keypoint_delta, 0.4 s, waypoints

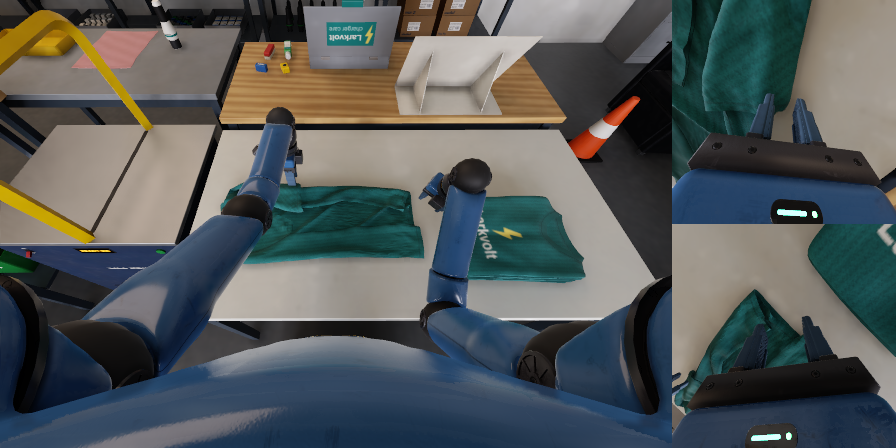R 284 625 441, 0 93 37, 77 24 -60, 50. L -152 692 586, 0 100 -5, 0 5 100, 28. Base. Head 0 60. Camera 736, 0 87 50, 100 0 0

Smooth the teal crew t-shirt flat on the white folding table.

R500500500 L501522507500501491500497491 B500500500
